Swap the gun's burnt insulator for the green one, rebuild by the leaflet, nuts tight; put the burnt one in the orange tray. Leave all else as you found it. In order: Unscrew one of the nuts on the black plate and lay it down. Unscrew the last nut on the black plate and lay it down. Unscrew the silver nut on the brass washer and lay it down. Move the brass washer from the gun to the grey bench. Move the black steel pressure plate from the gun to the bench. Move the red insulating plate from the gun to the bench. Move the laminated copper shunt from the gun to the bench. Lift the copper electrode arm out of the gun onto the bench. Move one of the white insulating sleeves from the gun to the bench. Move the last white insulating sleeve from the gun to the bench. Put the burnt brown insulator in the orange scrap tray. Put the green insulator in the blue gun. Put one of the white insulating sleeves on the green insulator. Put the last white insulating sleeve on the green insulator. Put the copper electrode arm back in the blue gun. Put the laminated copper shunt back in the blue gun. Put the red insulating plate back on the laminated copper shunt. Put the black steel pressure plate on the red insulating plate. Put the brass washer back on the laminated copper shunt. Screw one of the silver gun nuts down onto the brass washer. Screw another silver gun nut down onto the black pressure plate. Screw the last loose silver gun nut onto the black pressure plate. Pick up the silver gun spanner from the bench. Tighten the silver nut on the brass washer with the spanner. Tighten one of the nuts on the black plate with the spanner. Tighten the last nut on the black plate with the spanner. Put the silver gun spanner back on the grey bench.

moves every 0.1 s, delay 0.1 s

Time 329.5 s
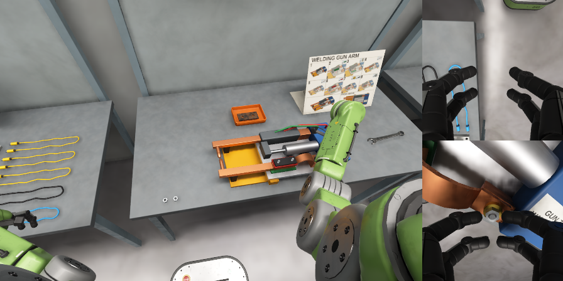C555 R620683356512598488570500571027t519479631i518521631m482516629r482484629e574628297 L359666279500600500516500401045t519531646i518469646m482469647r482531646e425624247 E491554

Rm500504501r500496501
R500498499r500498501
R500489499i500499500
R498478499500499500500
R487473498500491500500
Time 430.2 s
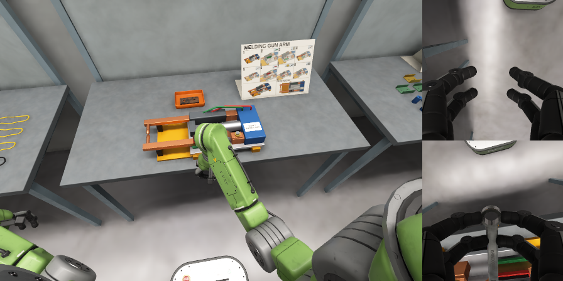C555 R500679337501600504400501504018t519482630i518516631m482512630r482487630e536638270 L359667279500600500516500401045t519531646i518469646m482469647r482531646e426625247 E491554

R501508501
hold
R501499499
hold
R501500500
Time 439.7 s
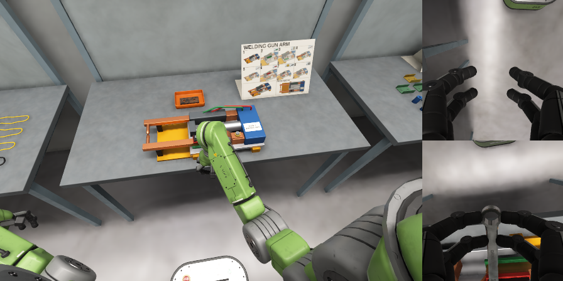C555 R501683345501600506400501499018t519482631i518516630m482512630r482486631e535638274 L359667279500600500516500401045t519531646i518469646m482469647r482531646e426625247 E491554

R475499502500517500500
R482498501501512501500
hold
hold
R499499499500501500500
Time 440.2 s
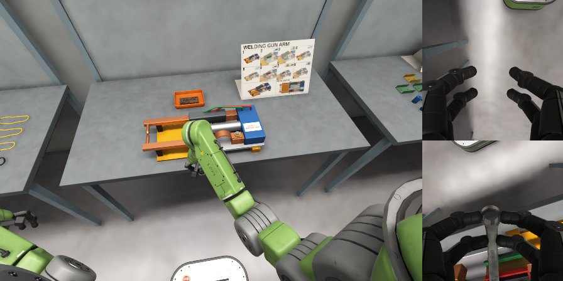C555 R492683345502600506402501520018t519481631i518515630m482512630r482486631e530637278 L359667279500600500516500401045t519531646i518469646m482469647r482531646e426625247 E491554

hold
hold
R498499499
R496499500500503500500
R494498500500504500500t499518487i501474480m501478485r501524484
R493498501500505500500
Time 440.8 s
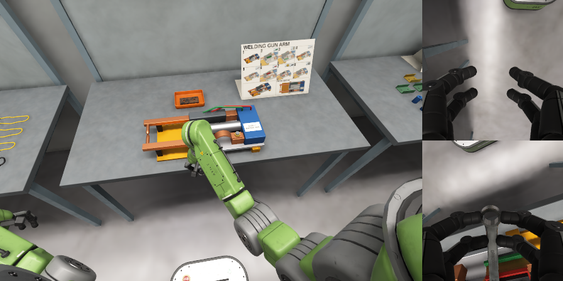C555 R491683345503600506402502521018t519481631i518515630m482512630r482486631e530637278 L359667279500600500516500401045t519531646i518469646m482469647r482531646e426625247 E491554

R492499501500505501500
R492499501500505501500
R492499502500504500500t502520488i501476480m501478485r501524484
R491499502500504500500
R491499502500504500500
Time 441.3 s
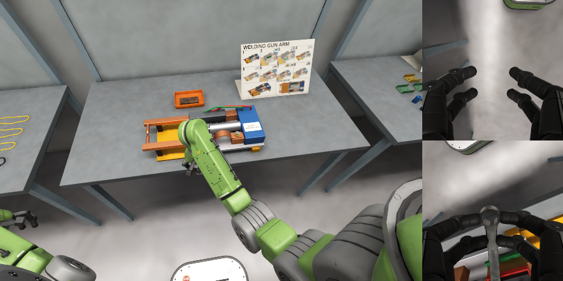C555 R488683346503600505404501530018t518480631i518515630m482511630r482486631e528637280 L359667279500600500516500401045t519531646i518469646m482469647r482531646e425625248 E491554

R492498502500504500500
R493498502500505500500
R493498502500505501500
R492499502500505501500
R493499502500505500500
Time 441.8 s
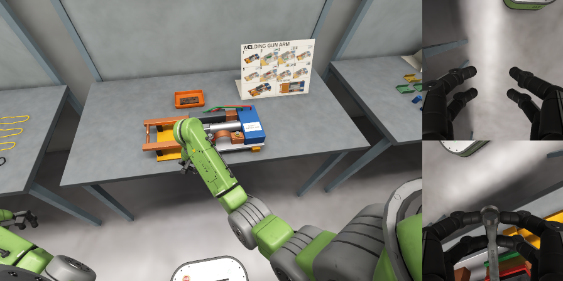C555 R485683347503600505407501536018t519481631i518515630m482511630r482486631e526636282 L359667279500600500516500401045t519531646i518469646m482469647r482531646e425625248 E491554

R492499502500505500500
R492499503500505500500t499519486i501475480m501478485r501524484
R492498503500505500500
R493498503500505500500
R493499503500505500500i501475480m501478485r501524484
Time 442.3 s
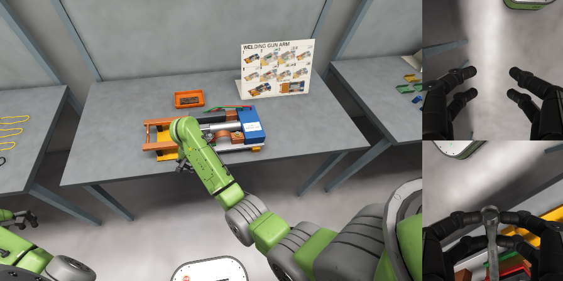C555 R482683348504600505410501543018t519481631i518515630m482511630r482486631e524635284 L359667279500600500516500401045t519531646i518469646m482469647r482531646e426625248 E491554

R493499503500505500500i501475480m501478485r501524484
R493498503500505500500t499519486i501475481m501478485r501524485
R493498503500505500500i501475481m501478485r501524485
R493498503500505500500i501475481m501478485r501524485
R493499504500505500500i501475481m501478485r501524485
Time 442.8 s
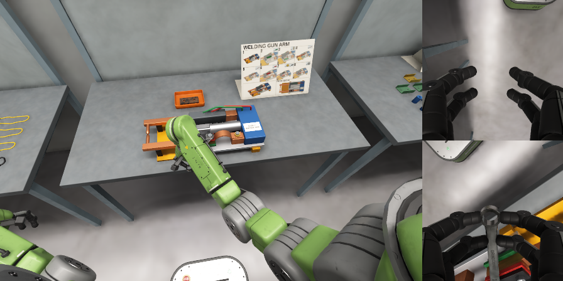C555 R480683350504600505413501550018t519481630i518515630m482511630r482486631e522634285 L359667279500600500516500401045t519531646i518469646m482469647r482531646e425625248 E491554

R493499504500505500500i501475481m501478485r501524484
R493498504500505500500i501475481m501478485r501524485
R493498504499505500500i501475481m501478485r501524484
R493498504499505500500i501475481m501478485r501524484
R493498504500505500500i501475481m501478486r501524485
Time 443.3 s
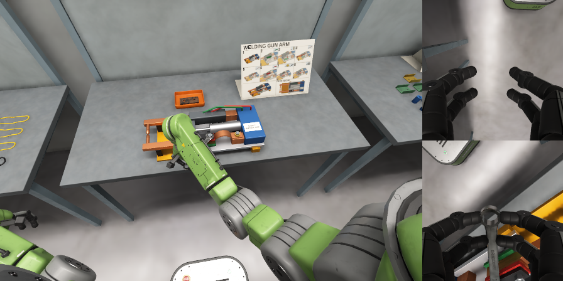C555 R477683351505600505417501556018t519481630i518515630m482511630r482486630e520632288 L359667279500600500516500401045t519531646i518469646m482469647r482531646e425625248 E491554

R493499504500505500500i501475481m501479486r501524485
R493499505500505500500i501475481m501478486r501524485
R493498505500505500500i501475481m501478486r501524485
R494498505500505501500i501475481m501479486r501524485
R494498505499505501500i501475481m502478485r501524485
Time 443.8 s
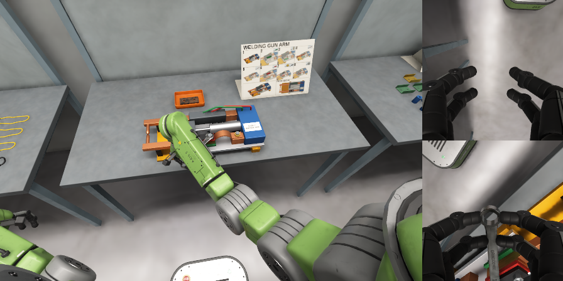C555 R475683353505600505421501562018t519481630i518515630m482511630r482486631e518631290 L359667279500600500516500401045t519531646i518469646m482469647r482531646e426625248 E491554

R494498505499505500500i501475481m502478485r502524485
R500499500500500500500i501475481m502478486r502524485
R502499498500500500500i501475481m502478485r502524484
Ri501475481m502478485r502524485
Ri501475481m502478485r502524485
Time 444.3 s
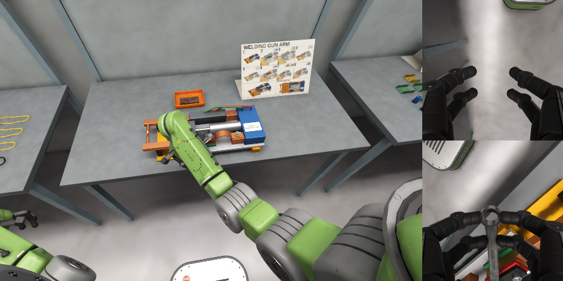C555 R474683353504600505423500564018t519481630i518515630m482512630r482486630e518631289 L359667279500600500516500401045t519531646i518469646m482469647r482531646e426625247 E491554

Ri501475481m502478485r502524485
Ri502475481m502478485r502524485
Rt499519486i502475481m502478485r502524485
Ri502475481m502478485r502524485
R502499499i502475481m502478485r502524485
R502499498499498500500t498519485i502475481m502478485r502524485
R502499496499497500500i502475481m502478485r502524485
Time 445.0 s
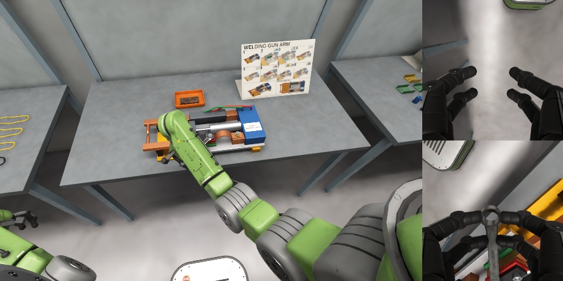C555 R475683353505600504422501563018t520482630i518516630m482512630r482486630e518631289 L359667279500600500516500401045t519531646i518469646m482469647r482531646e426625247 E491554

R500499493i502474481m502478485r502524485
R497500489i502474481m502478485r502524485
R495500486i502474481m502478485r502524485
R495499485i502474481m502478485r502524485
R494497484i502474481m502478485r502524485
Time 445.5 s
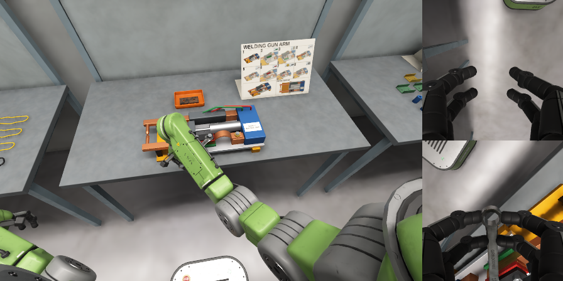C555 R473683349504600504421501561018t520482630i518516630m482512631r482486630e518632286 L359667278500600500516500401045t519531646i518469646m482469647r482531646e426625246 E491554

R494491484500501500500i502474481m502478485r502524485
R495485486i502474481m502478485r502524485
R502482488500495500500t498517488i502474481m502477484r502524485
R511482491500488500500i502474481m502477483r502524485
R525489496499479500500t498516489i502474481m502477483r502524485
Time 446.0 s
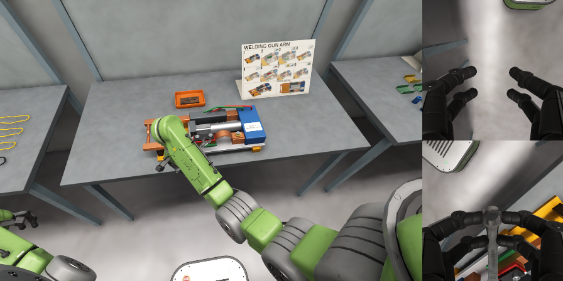C555 R473676343504600505417500555017t520484628i518517630m482512631r482487630e520633283 L359667279500600500516500401045t519531646i518469646m482469647r482531646e427625247 E491554

R536495502500472499500i502474481m502477483r502524485
R543499506500468499500i502474481m502477483r502524485
R544500507500466499500i502474481m502477483r502524485
R543500507500466499500i502474481m502477483r502524485
R543500507500466499500i502474481m502477483r502524485
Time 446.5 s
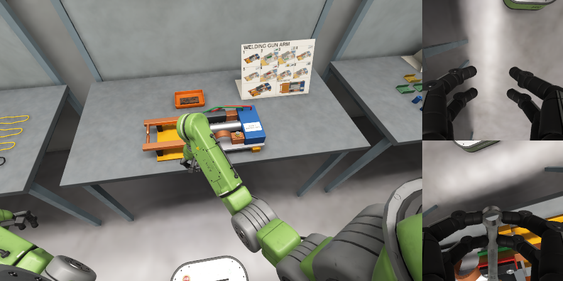C555 R493675346501600506400501503017t520484628i518517630m482512631r482487630e531635279 L359667279500600500516500401045t519531646i518469646m482469647r482531646e426625247 E491554

R543500507500466499500i502474481m502477482r503524484
R544500507501466499500i502473480m503477482r503524484
R544500507501466500500i502473480m503477482r503524484
R543500507501466500500i502474481m503477482r503524485
R537504507501470499500i502474481m503477482r503524485
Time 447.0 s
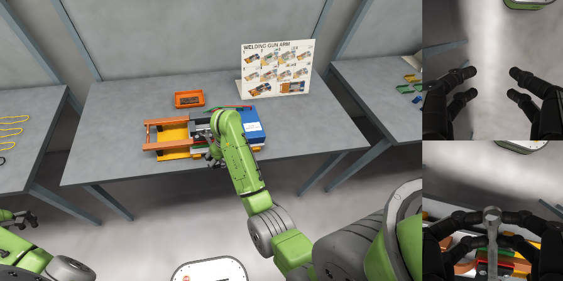C555 R514676350497600506416501446017t520484628i518517630m482512631r482487630e540634275 L359667279500600500516500401045t519531646i518469646m482469647r482531646e426625247 E491554

R526509506500477499500i503474481m503477482r503524485
R513513504500487499500t498515490i503473481m503477482r503524485
R502514503i503473481m503477482r503524485
R498511501501499500500i503473480m503477481r503524484
R499504500i503473480m503477481r503524484
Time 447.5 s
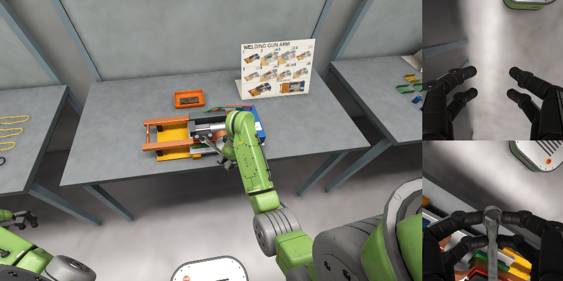C555 R520682352497600505430501429017t520483628i518516630m482512631r482487630e541635276 L359667279500600500516500401045t519531646i518469646m482469647r482531646e426625247 E491554

Ri503473480m503477482r503524485
R501500499i503473480m503477482r503524485
Ri503473480m503477482r503524485
R501501500500499501500i503473480m503477482r503524485
R501502499500499503500i503473480m503477482r503524485
R500501499501499503500i503473480m503477482r503524485
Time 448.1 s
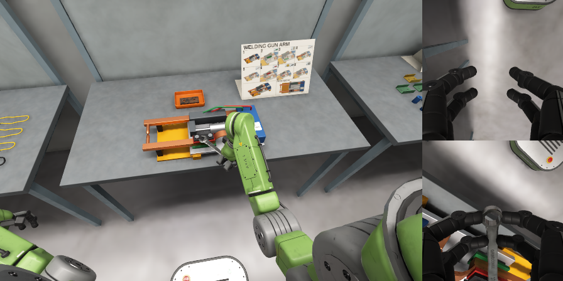C555 R520683352495600506430501428017t520484628i518516630m482512631r482487630e542636275 L359667279500600500516500401045t519531646i518469646m482469647r482531646e426625247 E491554

R500500499i503473480m503476481r503524485
R498499500500499501500i503473480m503476481r503524484
R497499501i503473480m503476481r503524484
R496499502t498515491i503473480m503476481r503524485
R497499502i503473480m503476481r503524485
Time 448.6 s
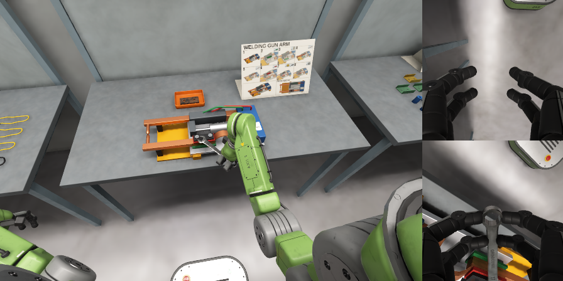C555 R519683353493600505431499427017t520484628i518517630m482512631r482487630e541636276 L359667279500600500516500401045t519531646i518469646m482469647r482531646e426625247 E491554

R497499502i503473480m503476481r503524485
R497499502t498515490i503473480m503476481r504524485
R495498503i503473480m503476481r504524485
R500499499i503473480m503476481r504524485
R502499499i503473480m503476481r504524484
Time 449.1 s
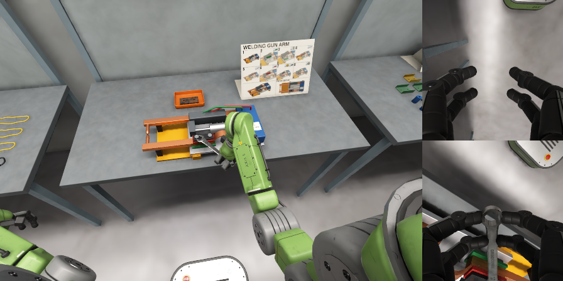C555 R517683354492600505431499427017t520483629i518516630m482512631r482486630e540636277 L359667279500600500516500401045t519531646i518469646m482469647r482531646e425625248 E491554

Rt498515491i503474481m504476481r504524484
Ri503473480m504476481r504524484
Rt498516490i503473480m504476481r504524484
Ri504474480m504476480r504524484
Ri504474480m504476480r504524484
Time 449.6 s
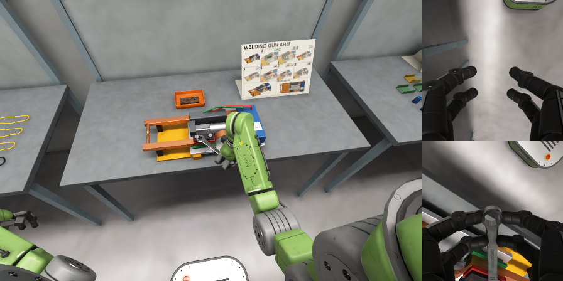C555 R518683353493600505431499427017t520483629i518516630m482512631r482486630e541636277 L359667279500600500516500401045t519531646i518469646m482469647r482531646e426625247 E491554

R502499498i504474480m504476480r504524484
R503498496i504473480m504476480r504524484
R502498496i504473480m504476480r504524484
R500499497i504474480m504476480r504524484
R498499500i504474480m504476480r504524484
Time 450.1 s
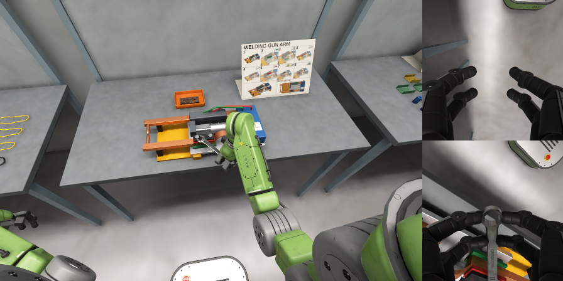C555 R518683353493600505431499428017t520483628i518516630m482512631r482486630e541636276 L359667279500600500516500401045t519531646i518469646m482469647r482531646e426625247 E491554

R497499502i504474480m504476480r504524484
R496499504i504473480m504476480r504524484
R495499505i504474481m504476480r504524484
R494499504i504474481m504476480r504524484
R494498504i504473480m504476480r504524484
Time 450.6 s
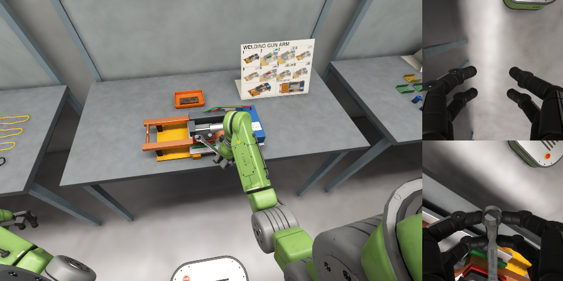C555 R516683355493600505431499427017t520483629i518516630m482512631r482486630e540635278 L359667279500600500516500401045t519531646i518469646m482469647r482531646e426625248 E491554

R496498503t498515491i504473480m504476480r504524484
Ri504474480m504476479r504524483
Rt498515492i504473480m504476479r505524483
Rt500515493i504474480m504476479r505524483
R500499499t501515494i504474481m504476480r504524484
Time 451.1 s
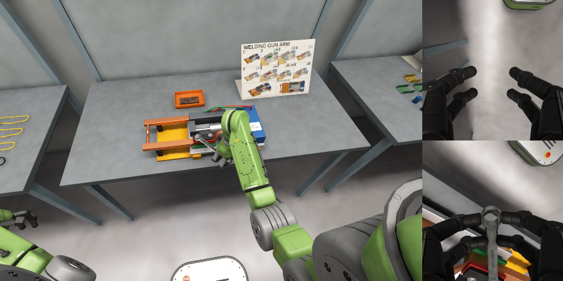C555 R515683355493600505431499428018t517482630i518516629m482512630r482486630e540635279 L359667279500600500516500401045t519531646i518469646m482469647r482531646e426625247 E491554

R498499497501502500500t501515494i504474481m504476480r504524484
R495499494501505500500t500515493i504474481m504476480r504524484
R490499489500509500500t500516492i504474481m504476480r504524484
R485499485500514501500i504474481m504476480r504524484
R481499483500517501500i504474481m504476480r504525484
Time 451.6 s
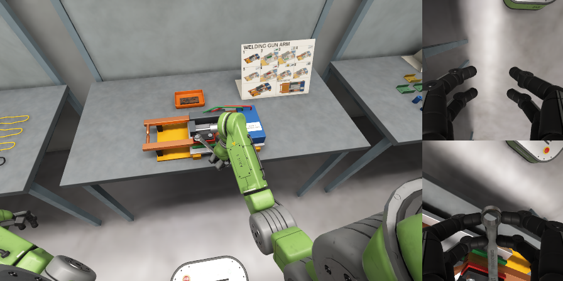C555 R511683352494600506422499437018t517482630i518516630m482512630r482486630e539636276 L359667279500600500516500401045t519531646i518469646m482469647r482531646e426625247 E491554

R479499483501518500500i504474481m504476480r504525484
R478499485500518500500i504474481m504476480r504525484
R477499486500517501500i504474481m504476480r504525484
R476499488500517501500i504474481m504476480r504525484
R476499489501518501500i504474481m504476480r504525484
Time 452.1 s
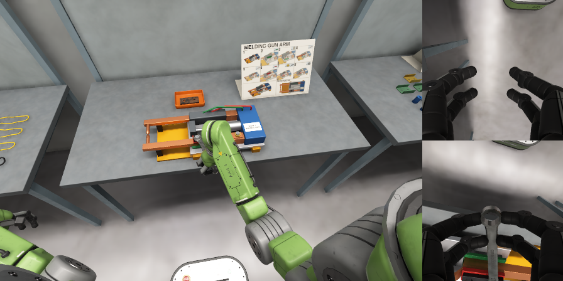C555 R499683345496600508406499465018t517482631i518516630m482512630r482486630e536638273 L359667279500600500516500401045t519531646i518469646m482469647r482531646e426625247 E491554

R475499491501518501500i504474481m504476479r504525483
R474499493500518500500i504474481m504476479r504525483
R474499494500517500500i504475481m504476479r504525483
R474498496500517501500i504475481m504476479r504525483
R473499498501518501500t501516491i504475481m504476479r504525483
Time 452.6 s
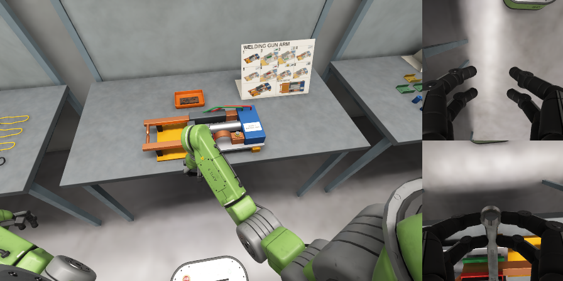C555 R486683342499600509400499496018t517482631i518516630m482512630r482486630e530637275 L359667279500600500516500401045t519531646i518469646m482469647r482531646e426625247 E491554

R473499500501518501500i504475482m504476480r504525484
R473498502500518500500i504475482m504476480r504525484
R473498503500518500500i504475482m504476480r504525484
R474498505501518501500t500517490i504475481m504476479r504525483
R474499507501518501500i504475481m504476479r504525483
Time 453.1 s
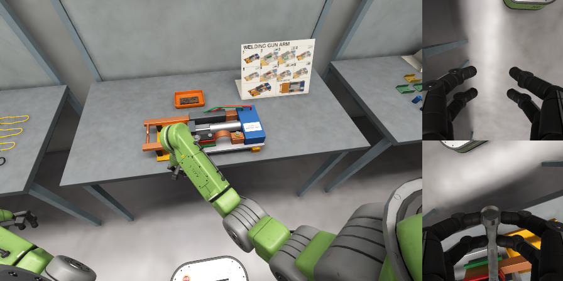C555 R474683344502600509403500526018t518482631i518516630m482512630r482486631e523635280 L359667279500600500516500401045t519531646i518469646m482469647r482531646e426625247 E491554

R481498505501513501500i504475482m504476480r504525484
Ri504475482m504476480r504525484
R497498500i504475482m504476480r504525484
Ri504475482m503476480r504525484
Ri503475482m503476480r504525484
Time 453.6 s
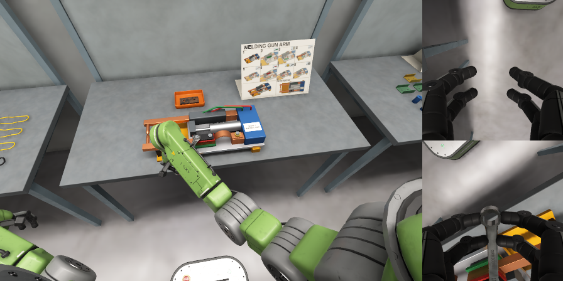C555 R468683345503600509408499540018t517482631i518516630m482512630r482486630e518633283 L359667279500600500516500401045t519531646i518469646m482469647r482531646e426625247 E491554

R497498500500501500500i503475482m503476479r504525483
R495498501500503500500i503475482m503476479r504525483
R494498502500503500500i503475483m503476480r504525484
R494499502500503500500i503475483m503476480r504525484
R494498502501504500500i503475483m503476480r503525484
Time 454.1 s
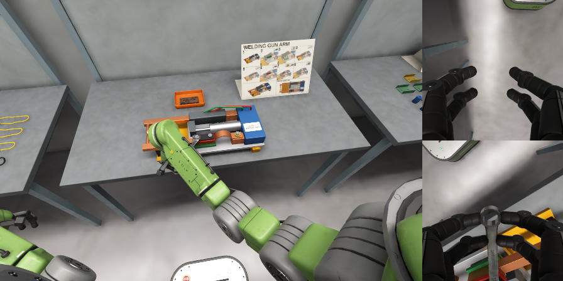C555 R467683346503600508410499544018t517482631i518515630m482512630r482486630e517632285 L359667279500600500516500401045t519531646i518469646m482469647r482531646e426625247 E491554

R493498502501504500500i503475482m503476480r503525484
R493498502500504500500i503475483m503476480r503525484
R493498502500504500500i503475483m503476480r503525484
R494498502501504500500i503475483m503476480r503525484
R494498503501503500500i503475483m503476480r503525484
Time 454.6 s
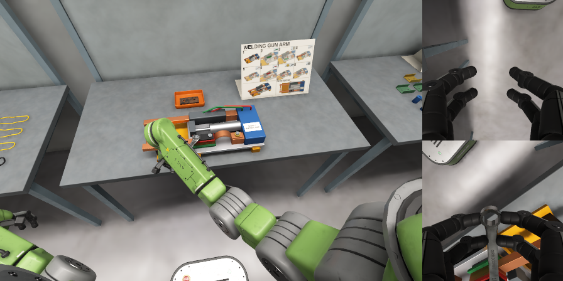C555 R464683347504600508414499550018t517482631i518515630m482512630r482486630e514630286 L359667279500600500516500401045t519531646i518469646m482469647r482531646e426625247 E491554

R493498503500504500500i503475483m503476480r503525484
R493498503500504500500i503475483m503476480r503525484
R494498503501504500500i503475483m503476480r503525484
R494498503501504500500i503475483m503476480r503525484
R494498503500504500500i503475483m503476480r503525484
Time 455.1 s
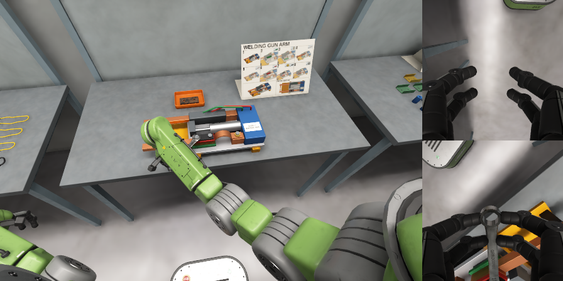C555 R462683349504600508417499556018t517482631i518515630m482512630r482486630e512629288 L359667279500600500516500401045t519531646i518469646m482469647r482531646e426625247 E491554

R493498504500504500500t501517489i503476483m503476480r503525484
R494498504501504500500i503476483m503476480r503525484
R494498503501504500500i503476483m503476480r503525484
R494497504500504500500i503476483m503476480r503525484
R494497504500504500500i503476483m503476480r503525484
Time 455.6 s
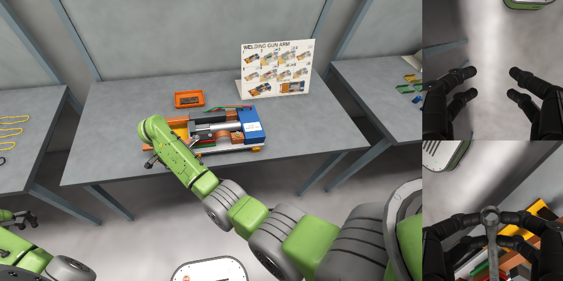C555 R459683351505600507422499562018t517482631i518515630m482512630r482486630e509626290 L359667279500600500516500401045t519531646i518469646m482469647r482531646e426625247 E491554

R494498504501504500500i503476483m503476480r503525484
R494498504501504500500i503476484m503476480r503525484
R494497504500504500500i503476484m503476480r503524484
R494497504500504500500i503476484m503476480r503525484
R494498505501504500500t501518489i503476484m503476480r503525484
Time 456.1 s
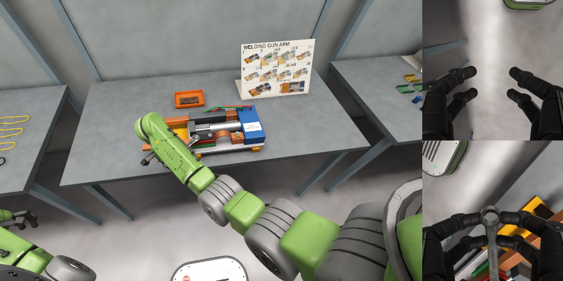C555 R457683352506600507426499567018t517482631i518515630m482512630r482486630e507624293 L359667279500600500516500401045t519531646i518469646m482469647r482531646e426625247 E491554

R494498505501504500500i503476484m503476480r503525484
R494497505501504500500i503476484m503476480r503525484
R494497505500504500500t500518488i503476484m502476480r503525484
R494498505500504500500i503476484m502476480r503525484
R494497505501504500500i503476484m502476480r503525484
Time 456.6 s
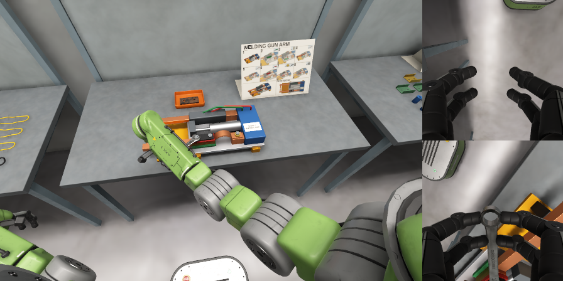C555 R455683355506600506431500572018t518482631i518515630m482512630r482486630e505621295 L359667279500600500516500401045t519531646i518469646m482469647r482531646e426625247 E491554

R495498505501504500500i503476484m502476480r503525484
R495497505501504500500i503476484m502476480r503525484
R494497506500504500500i503476484m502476480r503524484
R494497506500504500500i503476484m502476480r503524484
R494496507501504501500i502477484m502477480r503525484
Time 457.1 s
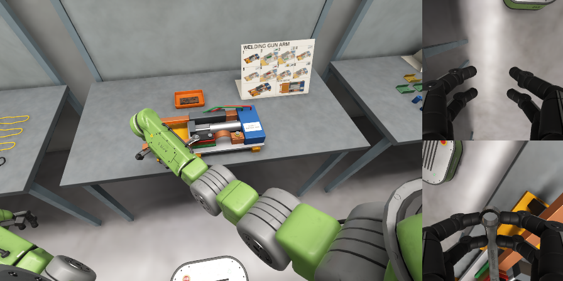C555 R453684356507600506436500577018t518481631i518514630m482511630r482486630e502618298 L359667279500600500516500401045t519531646i518469646m482469647r482531646e425625248 E491554

R501498499501500500500i500477483m500477482r500526482
R501498499
R500499500500500500500
hold
hold
